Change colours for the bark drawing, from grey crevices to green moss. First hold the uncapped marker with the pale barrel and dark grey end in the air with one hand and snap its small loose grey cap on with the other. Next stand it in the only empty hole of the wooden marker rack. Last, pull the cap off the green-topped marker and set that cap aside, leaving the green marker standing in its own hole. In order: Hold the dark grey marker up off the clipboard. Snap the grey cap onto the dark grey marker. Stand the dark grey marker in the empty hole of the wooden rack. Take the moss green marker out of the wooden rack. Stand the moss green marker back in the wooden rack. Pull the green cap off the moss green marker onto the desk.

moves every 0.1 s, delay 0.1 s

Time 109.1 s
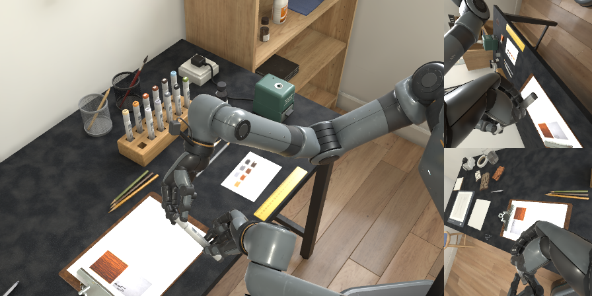C546 R478717411509545411436571529006t518535622i525559624m506558624r486543556e562728474 L495731403423564507472477407008t518466623i525440624m506442624r486457557e577658319

R508509495 L496495501
hold
R505506496t504534483i498478490
Lt502465482m500518490
hold
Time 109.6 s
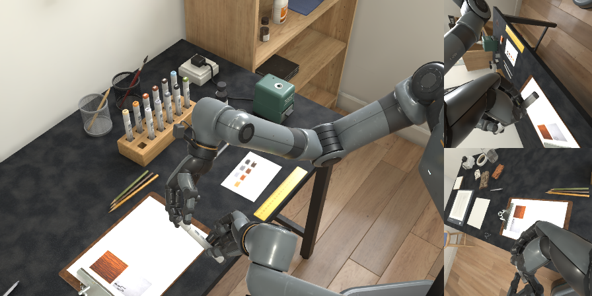C546 R479718410510545411436571529007t518535622i525559624m506558624r486543556e563729474 L495731403424564507471477407007t520466623i525441624m506443624r486457557e577658319

hold
R503503497 Lt501465482
R500501498
R498498500
R496496501
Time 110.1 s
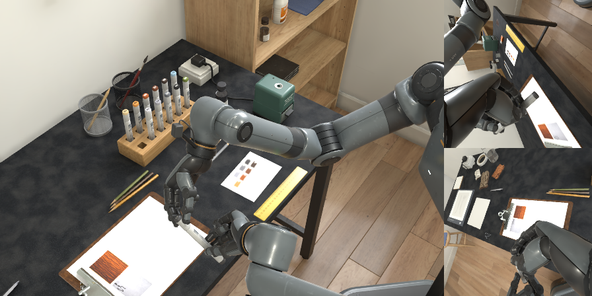C546 R478717411510545411436571529007t517535622i525559624m506558624r486543556e562728474 L494731403423564507472477407007t519466623i525441624m506443624r486457557e577658319

R495495501 Lt501465482
R496495502
hold
Rt504527488i498481492m500487494
Rt506526488i499483492m500486493 Lt505476487i499511495m500510495
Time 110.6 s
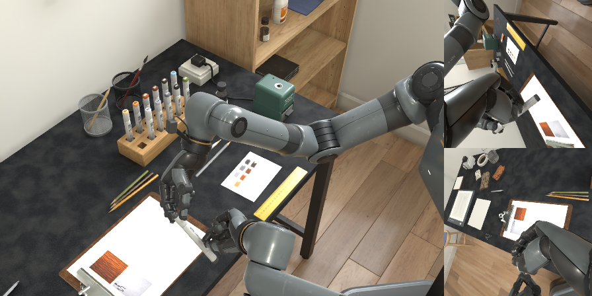C546 R477715411511545412436572529007t514535622i524558624m506560624r486543556e561726474 L494730403423563507472477407000t516455619i524447622m506451620r486457557e577658319

Rt507530486i498481491m500484492 Lt504480491i499509497m500507497
Rt508534483i498479490m500482491 Lt500511504i500497503m500497504r500502510
Rt507530486i499481491m500485492 Lt500511504m500498504
Rt507523491i499485494m500488495 Li500501502m500499503
Rt507525489i499484493m500487493 Li500504500r500500503
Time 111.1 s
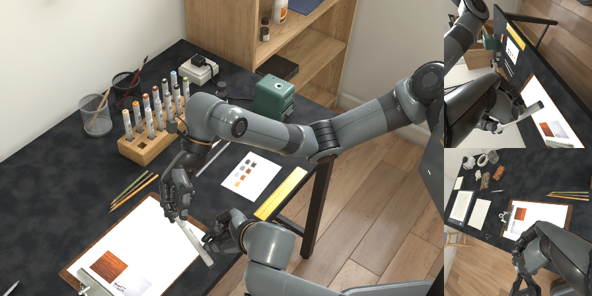C546 R477715411511545411436572529007t514535622i524558624m506560624r486543556e561726474 L494730403423563507472477407000t517461622i524444624m506448624r487460565e577658319

R500500500t507523491i499485494m500488494 Lt501491498i500505498m500504498r500501500
Rt506524490 Lt503475490i499512494m500512493r500500497
Rt507528488i499483493m500487494 Lt505464481i499516491m500517489
Lt504472485i499514493m500513492r500500497
Rt506524490i499485494m500489495 Lt503481490i499510495m500508495r500500497
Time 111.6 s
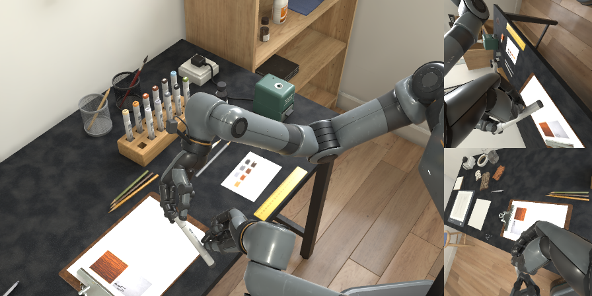C546 R477715411511545411436572529007t516535623i524558624m506559624r486543556e561726474 L494730403423563507472477407000t517455621i524448624m506453622r487459564e577658319

Lt502490495i499506497m500504497r500500497
Lt501495497i500504498m500502499
R498497503 L500500500501499499500t500501499i500499500m500497501r500500499
R495494507501501500500 L501499499503499499500t499514502i501487502m500484503r500500503
R494493517504504502500 L502498498507498497500t499525503i502481502m500478503r500500506
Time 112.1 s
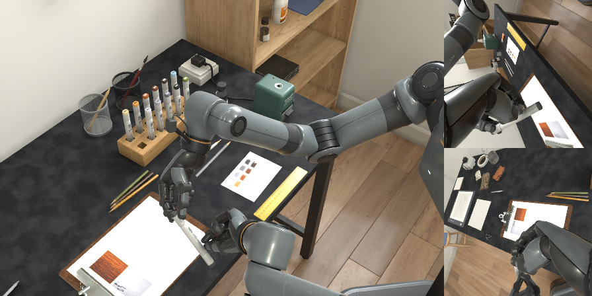C546 R476714412511545411436572529007t516534623i524558624m506559624r486543556e560726474 L494730403423564507473478406000t517457620i524446624m506450623r487460561e577658319

R494495528507507504500 L503498497511496496500t499526502i502479501m500476501
R494496537509510505500 L504498497514495495500t500517501i501487500m500485500
R494497543510512506500 L504497496516494494500t500506500
R494497544511512507500 L504497495517493494500i500499500m500498500
R493497544511512507500t505528488i499482492m500488494 L504497495517494495500
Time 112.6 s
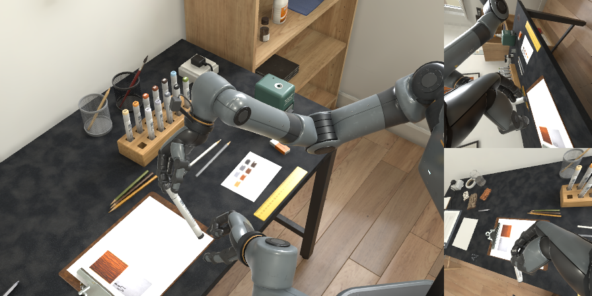C546 R471712433489560420438558552007t517534623i525558624m506558624r486543556e561726483 L496728402429568518482507402043t516483623i526423625m506424625r487460566e582671310

R493497543511512506500t505531485i498480491m500487493e505499522 L504497495517494495500t500499500
R493497543511513506500t505528488i499482492m500489494 L504497496517494494500t501498500i500501499m500501499
R493497544511513507500t504524490i499484493m500490495 L504496496516493494500t501499500
R493498543511512507500t505526489i499483492 L504497496516493494500
R494498543511512506500 L504497496517494494500
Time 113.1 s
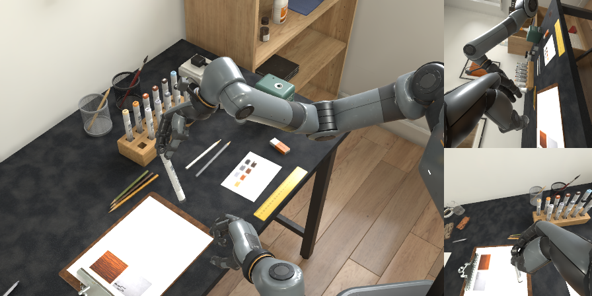C546 R466711458464571440447537576007t516534623i524558624m506558624r486543556e564725494 L498726399434569530497538407040t517482623i526425624m506425624r487460566e590687303

R493498543511513507500 L504497496517494495500
R493498543511513507500t505528488i499482492m500489494e506497519 L504497496517493495500
R493498542511513506500t506531485i498481491m500487493 L504498496517493494500
R493498538510511506500t505527489i499483493m500489495 L505498497517494494500
R494499534509510506500t505526489 L505497496517494494500
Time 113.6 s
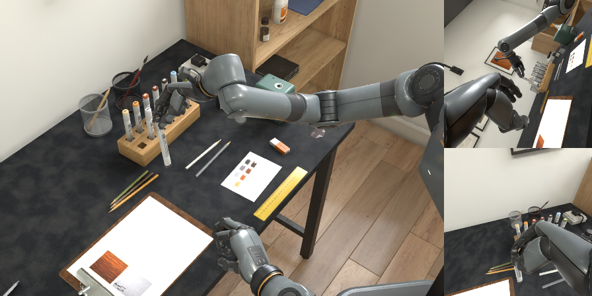C546 R462710482444575465463515592007t517535623i525558624m506558624r486543556e567724503 L501724397437564544513564424040t517482623i526425624m506425624r487460566e600705302

R496500525507508504500 L504497496517493495500
R498499515504505502500t504524490i499484493m500490495 L504498496516493495500
R499499507502502501500 L503499497511496496500
R499500502501501501500
hold
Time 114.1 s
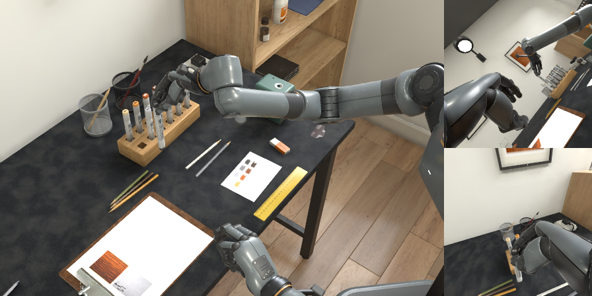C546 R460710490438574476471507595007t517534623i525558624m506558624r486543556e568724505 L502723396438558552524578442040t517482623i526425624m506425624r487460566e607718305

hold
hold
R497501502501500501500
R492503505503501502500
R484505510505503503500
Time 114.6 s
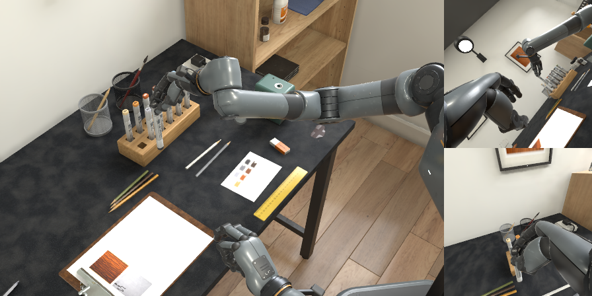C546 R458711491437574478471504596007t517534623i525558624m506558624r486543556e568724505 L502723396438558552524578442040t517482623i526425624m506425624r487460566e607718305

R477507514505503503500
R475508516504502502500t505526489i499483492m500489494e493490500
R477508517t505529486i498481491m500488493
R486509512t506533484i498479490m500486492
R494509506t506535483m500485492
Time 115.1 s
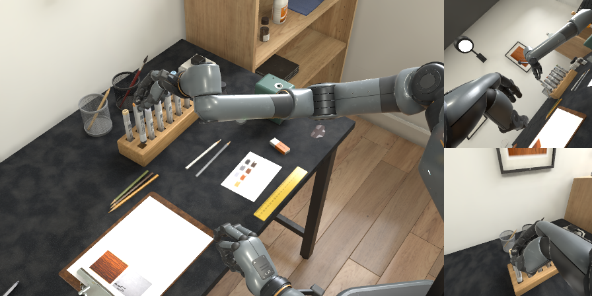C546 R447715498434573484474498597007t517535623i525558624m506558624r486543556e565719504 L502723396438558552524578442040t517482623i526425624m506425624r487460566e607718305

R498506502t505532485i498480491m500486493
Rt504525490i499484493m500490495
Rt504524490
hold
Rt505524490
R501502500
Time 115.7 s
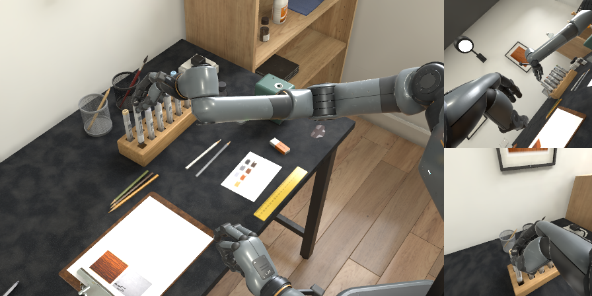C546 R446717499434573484474498597007t516535623i525558624m506558624r486543556e565720504 L502723396438558552524578442040t517482623i526425624m506425624r487460566e607718305

R501506501501500500500
R500508501
R500508500
R501507500
R501505500
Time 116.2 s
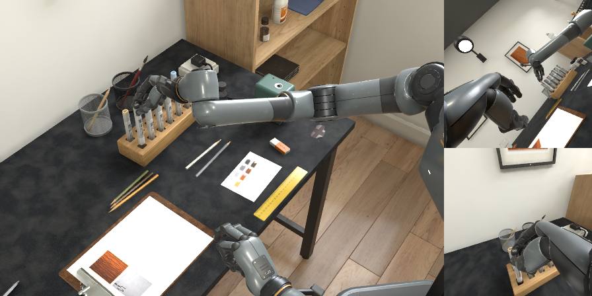C546 R446720499434573485474497597007t517535623i525558624m506558624r486543556e566721504 L502723396438558552524578442040t517482623i526425624m506425624r487460566e607718305

R500502500
hold
hold
hold
R500503500 L502499499507497498500
R500508500 L504498497514494495500
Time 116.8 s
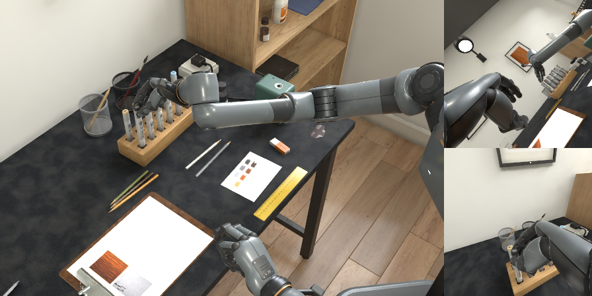C546 R446721499434573485474497597007t517535623i525558624m506558624r486543556e566722504 L502723396438558552524578442040t517482623i526425624m506425624r487460566e607718305

R501514500 L505498496516493493500
R501516500 L505498496516492493500
R501515500 L505499497515491493500
R500511500t503518493i499488495m500493496 L504500498512490493500
R499511500t501506498i500496499m500497499 L502501499507493495500
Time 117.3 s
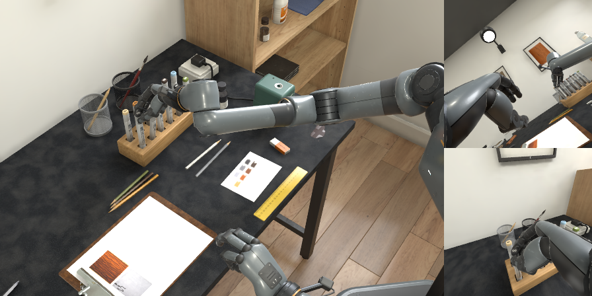C546 R447726499433573485474496597007t517534623i525558624m506558624r486543556e568724504 L505722394436550559542586472040t517482623i526425624m506425624r487460566e620737316

Rt500499500i500501500m500501500
Rt500499500i500501500
R498510501t500499500i500502500m500502500
Rt500498500i500502500m500503500
Rt500495500i501506500m500507500r500499502 L498500501
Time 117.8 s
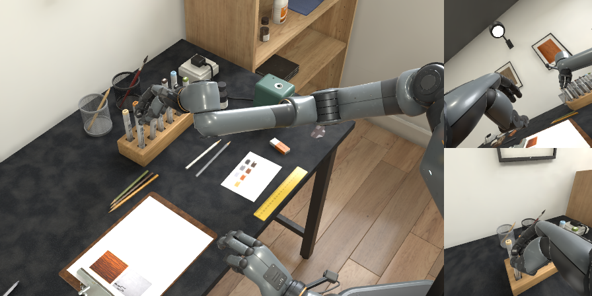C546 R447727499434574486474496597012t517532623i525561624m506560624r486543555e568724504 L505722393435549558545586478040t517482623i526425624m506425624r487460566e621739317

Rt500494500i501506500m500507500r500499504
Rr500498510
hold
Ri500501500r500499508
Rt500500501r500500507
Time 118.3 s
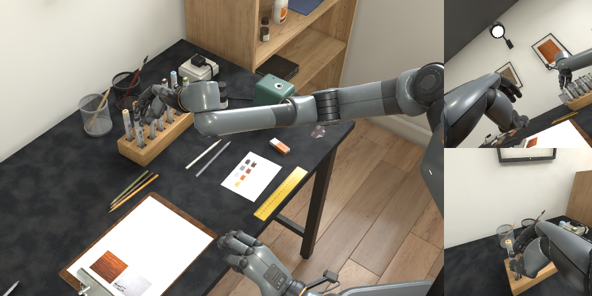C546 R447726499434574486474496597024t516526623i525567624m506567624r487540563e568724504 L505722393435549558545586477040t517482623i526425624m506425624r487460566e621738317

Rr500501508
hold
Rr500501504
Rr500501503
hold
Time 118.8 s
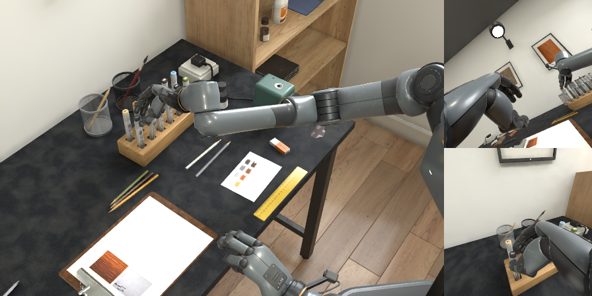C546 R447726499434574486474495597025t516526624i525567624m506567624r487540572e568724504 L505722393435549558545586477040t517482623i526425624m506425624r487460566e621738317

L497502501
Rr500501500 L496502502
Rr500500499
Rr500500498
Rr500500497
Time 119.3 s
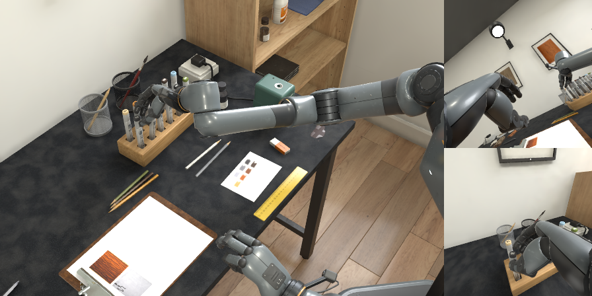C546 R447726499434574486474495597025t516526624i525567624m506567624r487541572e568724504 L505722394435549558545586477040t517482623i526425624m506425624r487460566e620739318

Rr500500497
R498509500r500500497 L499502500502498498500
R497504500r500500496 L501502500506494495500
R497496501r500500496e499497503 L502501499510490492500
R498485501r500499497e497493504 L503501498512489491500
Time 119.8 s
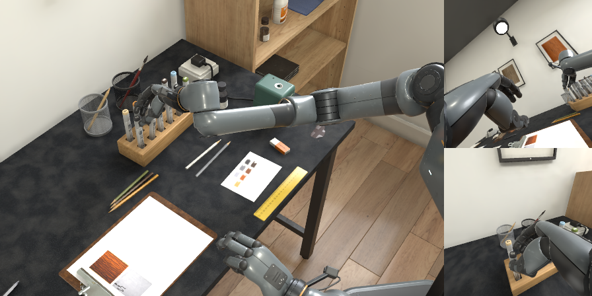C546 R446726499434574486474496597025t516526624i525567624m506567624r487541567e568724504 L505722393434549557551585486040t517482623i526425624m506425624r487460566e622741321

R504475505499501502500t500498500i500502500m500502501r500499498 L504501497512488491500
R517474515499502504500r500499500 L505500497511488491500
R528481525498503506500r500500501 L505500498511488491500
R535489533498504507500 L503500499511488491500
R538496536498504507500r500500501 L501500499511488491500e508510541
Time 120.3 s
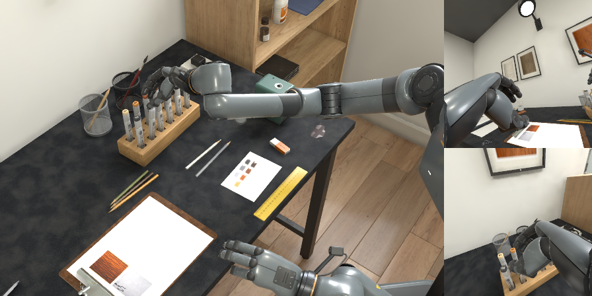C546 R454715507429569486478497598028t516524624i526569625m506569625r487540566e571724510 L507723391430549553565574517040t517482623i526425624m506425624r487460566e632753341

R539502535498504507500 L499500499511489490500e503505532
R538507534498505507500 L497500499512489490500e498503525
R538511534498505507500 L496501499511488491500e495502520
R537516534498504506500 L496501499511488491500e493501514
R536520533498504506500 L497500500511488491500e491500509
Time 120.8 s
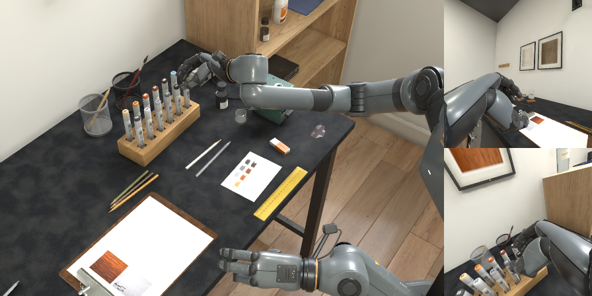C546 R477720528419558490487499599028t516524624i526569625m506569625r487540566e599734522 L506723390428551548570553548040t517482623i526425624m506425624r487460566e632756359

R533522530499504506500 L498500500511488491500e489499505
R527523526499504506500 L500500499511488491500e487499502
R517522519499503504500 L501500499511489491500e486499498
R505517510 L504501497511489490500e487499496
R497511503 L505501497510490492500e489498495
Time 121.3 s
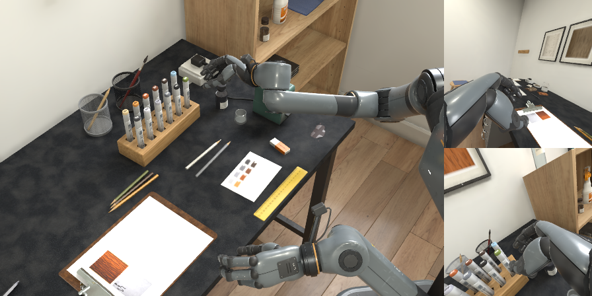C546 R488730540414551493492500600028t516524624i526569625m506569625r487540566e616738521 L506723390427553543563528572040t517482623i526425624m506425624r487460566e625756360

L503500498e494499497
R499501499 L501500500501499499500e498500499
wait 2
L500500500
hold
L501499499
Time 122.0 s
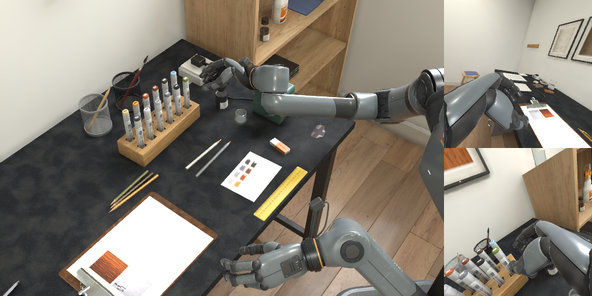C546 R487732540414551494493500600028t516524624i526569625m506569625r487540566e616739521 L507723389427554542561523576040t517482623i526425624m506425624r487460566e624756359

L502499499
hold
hold
R499500500t500501500m500499500 L501500499501499499500
R495503499i500499500 L506500497505495496500e496499496
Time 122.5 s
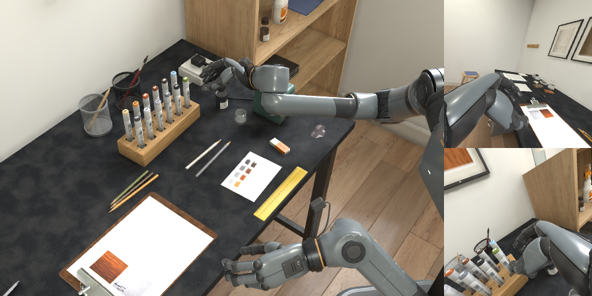C546 R487732540414551494493500600028t516524624i526569625m506569625r487540566e616739521 L508723389427554542560522577040t517482623i526425624m506425624r487460566e624756359

R491507498500500501500 L512500495509491492500e492498492
R485511497 L514500494510490492500e492498493
R480514497 L513500494509491493500e493498495
R480511497 L510500496506493494500e494498496
R484507498 L506500498503496496500e494498496
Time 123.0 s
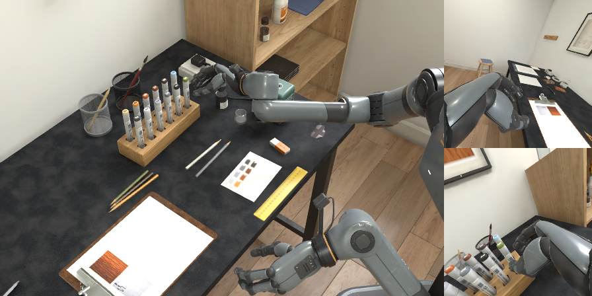C546 R480737539414550494493500600027t516525624i525568624m506568625r487540566e611740519 L514723386427556539549503587040t517482623i526425624m506425624r487460566e622755356

R488503499 L502500499
R490501499
R494500499 L500500500500500500500
R498500500
hold
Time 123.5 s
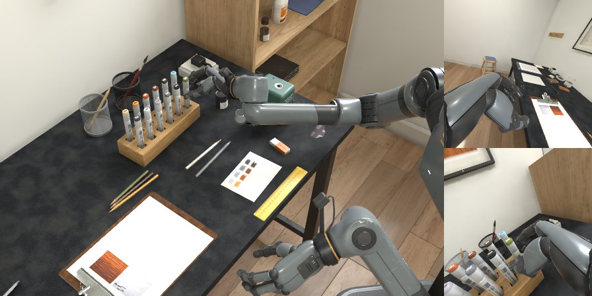C546 R474738538414550494493500600027t516525624i525568624m506568625r487540566e605739517 L515723386428557539547500588040t517482623i526425624m506425624r487460566e620754355

hold
Rt500503500i500498500m500496500
Rt500506500i500496500m500494500
Ri500496500m500494500
Rt500505500i500495500m500494500
Rt500505500i500495500m500494500
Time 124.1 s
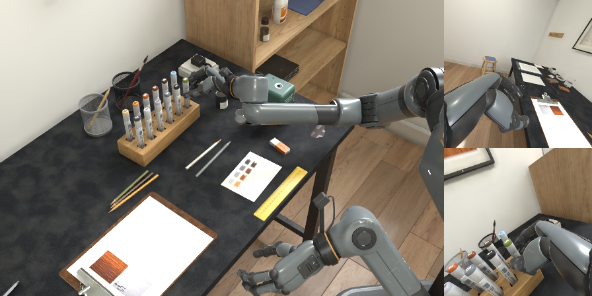C546 R474738539414550494493500600016t516530624i525564625m506562625r487540566e605739517 L515723386428557539548500588040t517482623i526425624m506425624r487460566e620754355

Rt500500499i500495500m500499499
Rt500500499i500495500
Rt501509498i500497499m500494498
Rt503525492i499491496m500487495r500500498
Rt505538483i499485493m500481491r500500497
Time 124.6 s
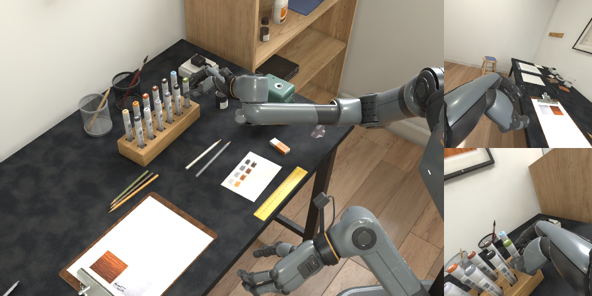C546 R474738539414550494493500600011t517532624i525560624m506560625r487540566e605739517 L515723386428557539548500588040t517482623i526425624m506425624r487460566e620754355

Rt506541479i499482492m500479489
Rt506539480r500500497
Rr500500497
Ri499482492
Rr500500497
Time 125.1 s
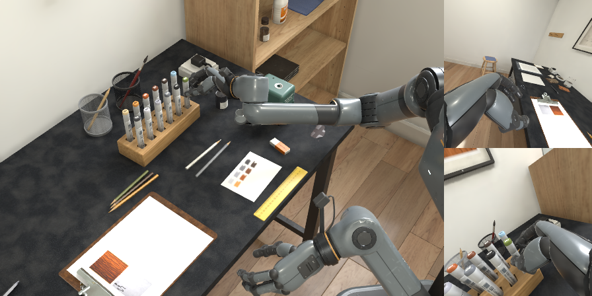C546 R475738539414550494493500600009t516534623i525559624m506559624r487540561e605739517 L515723386428557539548501588040t517482623i526425624m506425624r487460566e620754355

hold
hold
R500495499r500501498 L498499501501501500500e496499495
R500488499e498496505 L496497502501502500500t500490499i500504500m500504499r500500499e492497491
R500480500e496493507 L494496503500504500500t500499500i500501500m500502500r500500501e489496489
